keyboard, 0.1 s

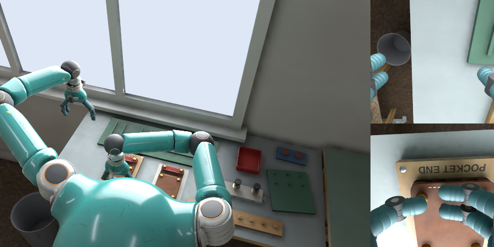R -181 1120 754, 0 100 -1, -97 0 23, 11, tips 0 -14 127, 12 14 131, -12 14 130. L -381 1028 1037, -1 100 1, 97 1 -24, 106, tips 0 62 145, 12 -61 147, -12 -61 147. Base. Camera 1158, 5 71 70, 100 -7 0

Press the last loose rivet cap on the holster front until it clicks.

R> f1 z2
